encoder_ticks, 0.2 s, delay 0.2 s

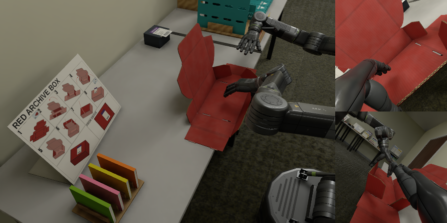R joints 63 44 -32 66 125 -94 -76, 536 -244 875, -4 56 -83, -5 82 56, 28, tips 56 104 74, 27 145 95, 5 150 106, -18 145 97, -39 120 88. L joints 111 27 -106 121 46 -75 96, 491 27 843, 14 -2 -99, -98 15 -14, 96, tips 14 13 123, 21 -105 124, 4 -106 126, -12 -107 122, -28 -105 102. Torso joints 176. Base. Camera 327 964 1647, 35 -63 -69, -89 -46 -3
2767,2546,1689,2804,3467,977,1187,28,56,104,74,27,145,95,5,150,106,-18,145,97,-39,120,88,3311,2357,838,3430,2571,1189,3146,96,14,13,123,21,-105,124,4,-106,126,-12,-107,122,-28,-105,102,176,0,0,2048

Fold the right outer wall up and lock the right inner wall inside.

2734,2513,1732,2731,3547,954,1136,28,56,105,74,27,145,95,4,153,102,-18,145,97,-40,123,85,3243,2337,780,3410,2471,1205,3197,96,15,13,123,21,-106,124,4,-106,126,-12,-107,122,-28,-104,102,175,0,0,2048
